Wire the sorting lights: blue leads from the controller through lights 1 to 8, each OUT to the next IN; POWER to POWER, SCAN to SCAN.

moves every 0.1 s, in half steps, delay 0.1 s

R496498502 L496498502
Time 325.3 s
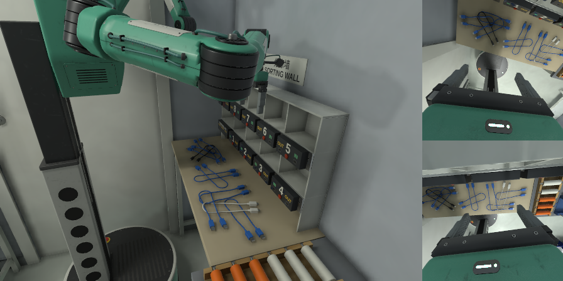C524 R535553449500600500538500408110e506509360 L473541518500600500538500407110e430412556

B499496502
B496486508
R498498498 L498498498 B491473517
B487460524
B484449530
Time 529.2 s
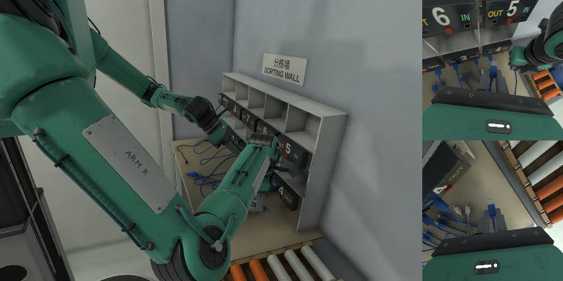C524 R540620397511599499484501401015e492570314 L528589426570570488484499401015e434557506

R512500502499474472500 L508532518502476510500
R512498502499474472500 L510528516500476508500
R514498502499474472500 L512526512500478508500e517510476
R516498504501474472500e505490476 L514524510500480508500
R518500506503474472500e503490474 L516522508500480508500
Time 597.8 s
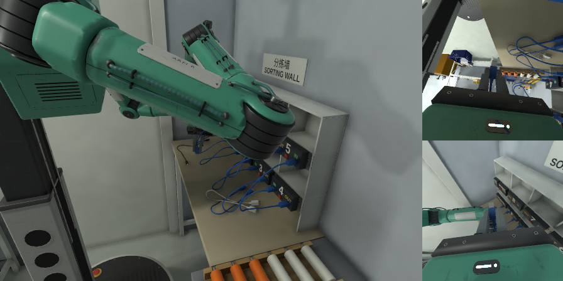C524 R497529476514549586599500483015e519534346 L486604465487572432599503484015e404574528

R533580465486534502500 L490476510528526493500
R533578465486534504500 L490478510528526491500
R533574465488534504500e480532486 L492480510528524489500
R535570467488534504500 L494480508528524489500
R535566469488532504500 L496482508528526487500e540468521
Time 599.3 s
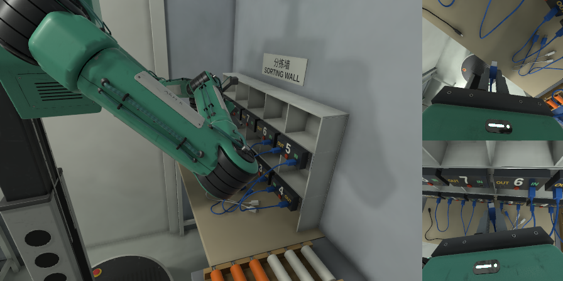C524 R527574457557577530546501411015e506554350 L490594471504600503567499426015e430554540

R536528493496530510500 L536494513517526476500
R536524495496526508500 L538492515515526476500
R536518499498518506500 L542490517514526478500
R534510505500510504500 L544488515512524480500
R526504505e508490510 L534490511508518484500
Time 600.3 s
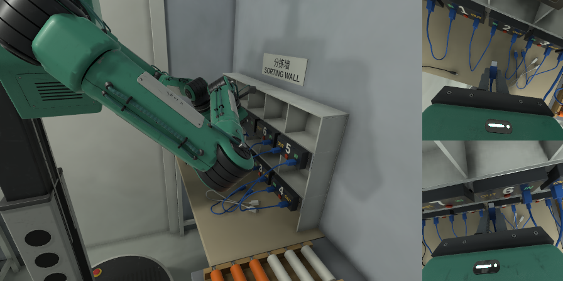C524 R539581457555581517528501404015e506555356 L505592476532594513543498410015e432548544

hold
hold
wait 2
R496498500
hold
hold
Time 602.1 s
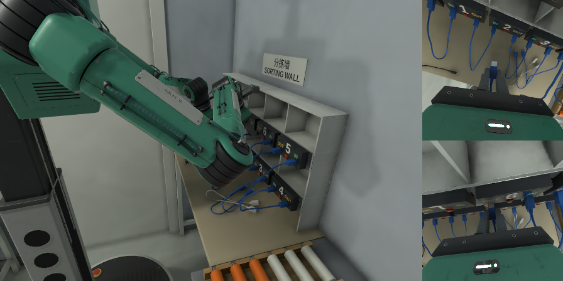C524 R542581459554582516529500404015e507554358 L504592476532594513543498410015e432548543

R498498498
R488498494
R482496492
R482496494 L496496498502500500500
R488496496
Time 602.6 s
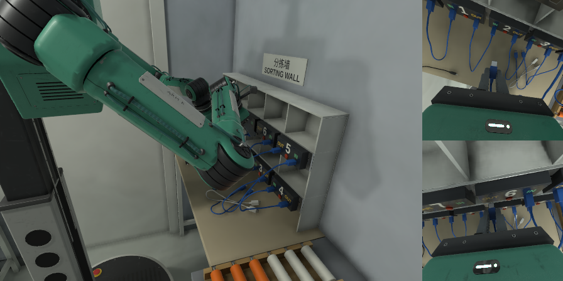C524 R540581458556581517528500404015e506555357 L505592476532594513543498410015e432548543

hold
hold
R498500498
L498498498
hold
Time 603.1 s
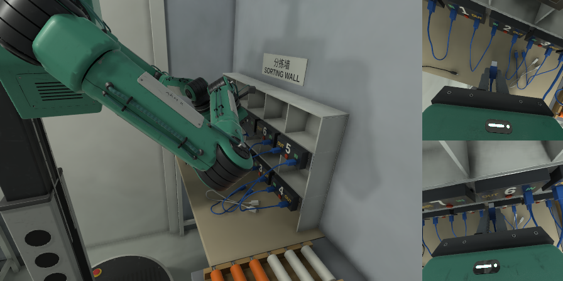C524 R539581458556581517528500404015e506555357 L505592476532594514543499410015e433548543

hold
R502498498
R506498498502500498500
hold
hold
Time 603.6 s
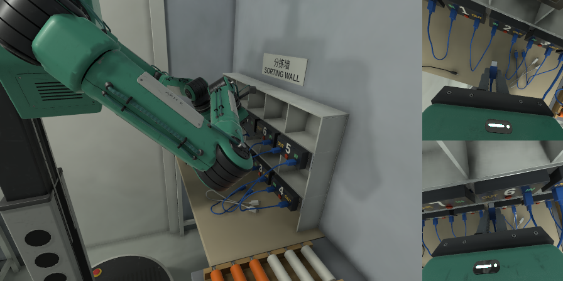C524 R540581458557581517528501404015e506555356 L505592476532594514543499410015e433548543

hold
R502500498
R504500498502500498500
hold
hold
hold
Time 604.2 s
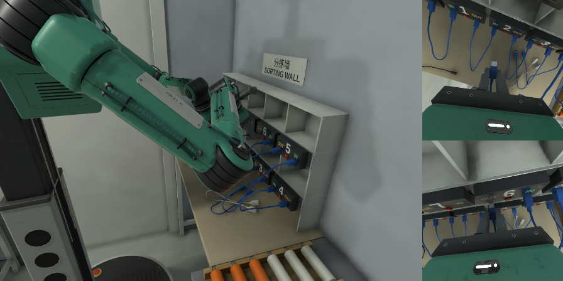C524 R541581458557580518528501404015e506555356 L505592476532594514543499410015e433548543

R504496502
R510496504
R514496504
R514498504e508492504
R514498504e508492504
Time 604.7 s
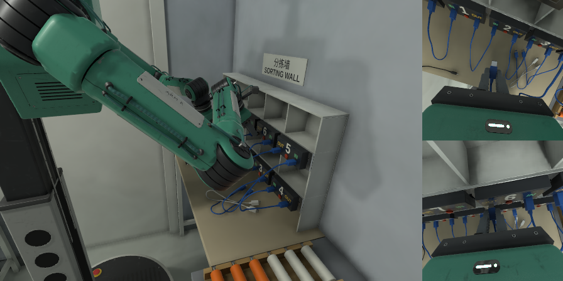C524 R543581459557580518528501404015e507554357 L505592476532594514543499410015e433548543

R514498504e506494504
R512498502
hold
hold
hold
R516500504
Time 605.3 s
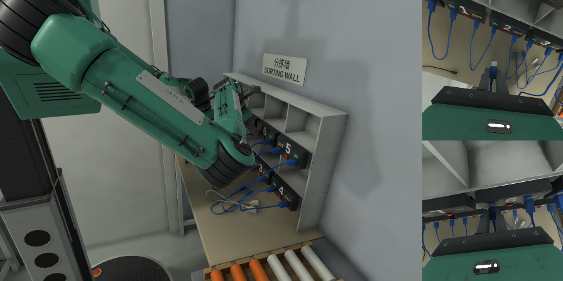C524 R544581459556581518529501404015e507554357 L504592476532594514543499410015e433548543

R522500506
R524500505
R528502505502500496500
R530502505
hold
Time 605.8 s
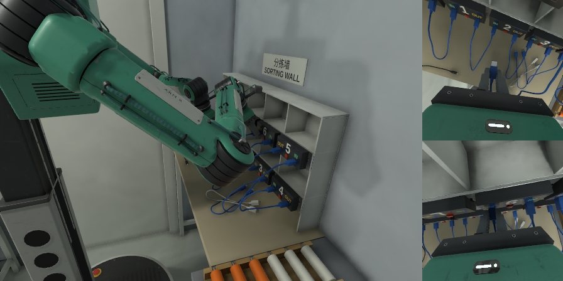C524 R545581459556581517528501404015e508553358 L504591476532594514543499410015e433548543

hold
R520502504
R512500502
R504500498
R496498496
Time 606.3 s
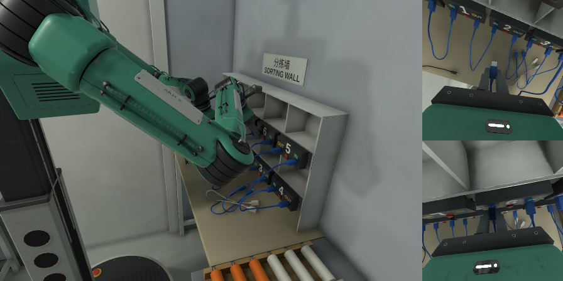C524 R545581459556581517528501404015e507554358 L505592476532594514543499410015e433548543

R496498496
hold
R496498496
hold
R496498496500500500511
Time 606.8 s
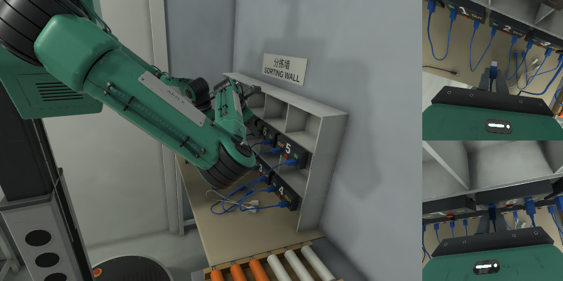C524 R545581459558580518528501404015e507554357 L505592476532594514543499410015e433548543

hold
hold
hold
R498496500
R496484500 L506496498502502496500
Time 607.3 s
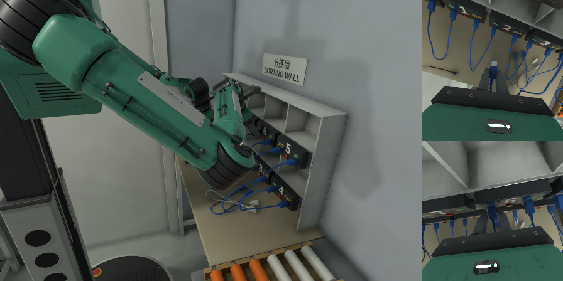C524 R545581459558580518528501404026e507554357 L505592476532594514543499410015e433548543

R490474494 L514490498502506492500
R477482476500492500500e503492472 L530482493506510488500e518486500
R465504455500484500500e497498440 L548474487508514484500e528482493
R455536439500478500500e484508414 L570464479510514478500e540484483
R449560433500476500500 L583458474507514476500e546484477
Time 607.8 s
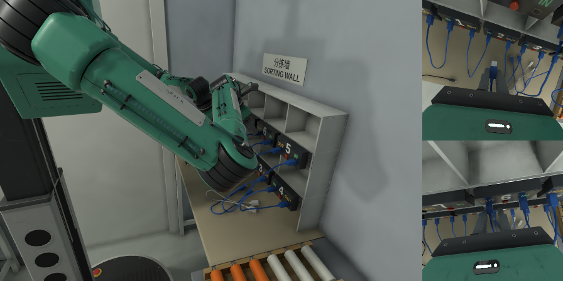C524 R539579453556580522535501406026e506554346 L513588475542589515535498406015e438545542

R453560451500478500500 L584462476508510480500
R461548473500484500500 L576472484506508484500
R474528493500492500500 L554488497502504490500
R484516498500496500500 L534496505
R490506502 L516500508500500498500
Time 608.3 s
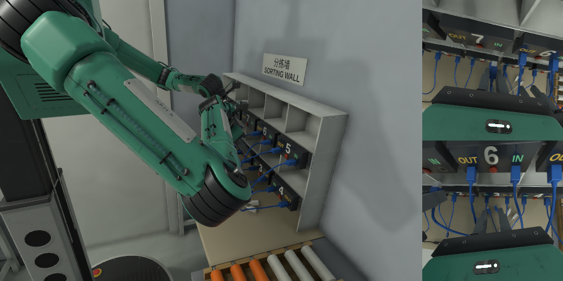C524 R530592444553579530548501412026e501557334 L532582471555582515529498404015e446543537

R494502500500498500500 L506500504
hold
hold
hold
L498498500
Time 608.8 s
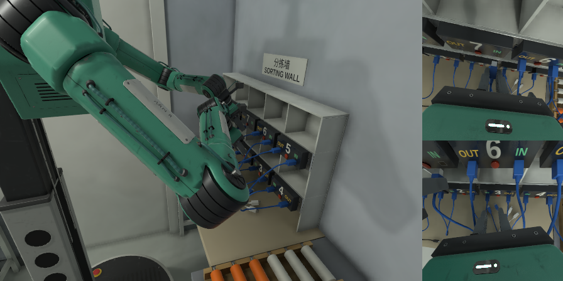C524 R529593444552579531549501413026e501557334 L534582471556582515529498404015e446543536

hold
hold
L504500500500500502500
L510502502500502506500
L512500504
R498498500 L512500504
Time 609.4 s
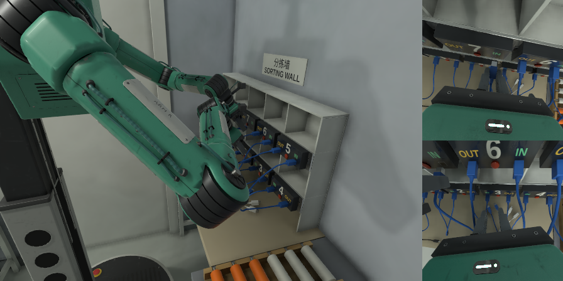C524 R529593444552579531549502413026e501557334 L536582472553583515528499404015e448542536

L514498504
L514498504
L512496504e510490498
L510498504
L508498504
